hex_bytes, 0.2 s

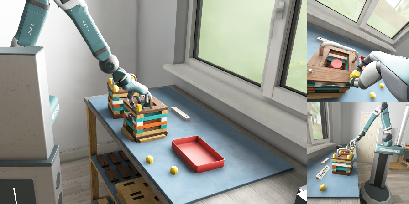R -43 539 1250, 1 98 20, 100 -2 0, 14, tips 15 25 124, 15 65 125, 7 44 73. Base. Camera 714, 1 38 92, 100 -3 0

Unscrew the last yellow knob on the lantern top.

8077FE80381081881CFFF8319737528406DE7568007FF7DA800800800
